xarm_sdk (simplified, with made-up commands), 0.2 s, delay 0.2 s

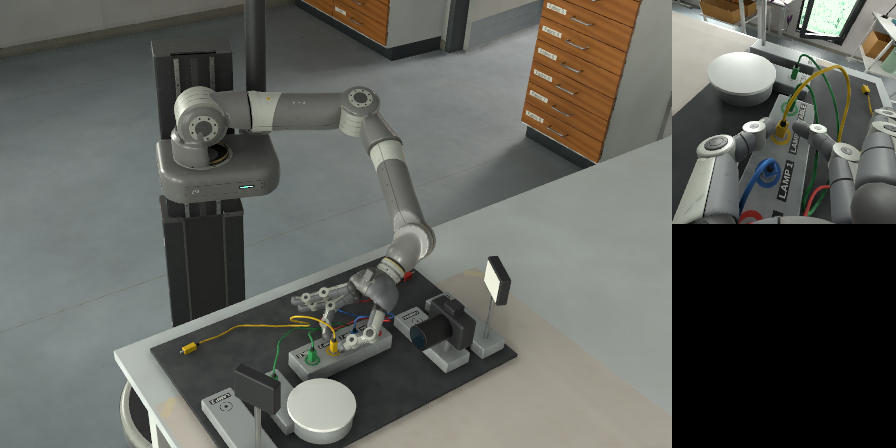R 584 222 84, 44 -74 -52, -81 -57 13, 22, tips 0 -24 176, 30 118 162, 0 22 178, -30 124 157. Base. Camera 1839 -154 1285, -79 23 -57, 25 97 4
arm.set_servo_cartesian([584.0, 222.1, 83.6, 166.3, -57.9, -43.3])
arm.set_gripper_position(123)
arm.move_thumb(0.0, -23.9, 175.8)
arm.move_index(30.3, 118.4, 162.4)
arm.move_middle(0.0, 21.5, 177.7)
arm.move_ring(-30.3, 124.4, 157.3)
base.move(0.0, 0.0, 0.0)

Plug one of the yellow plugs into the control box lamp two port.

arm.set_servo_cartesian([585.7, 220.3, 77.8, 166.3, -57.9, -43.2])
arm.set_gripper_position(127)
arm.move_thumb(0.0, -24.1, 175.9)
arm.move_index(30.3, 124.5, 156.4)
arm.move_middle(0.0, 21.9, 177.8)
arm.move_ring(-30.3, 124.9, 157.0)
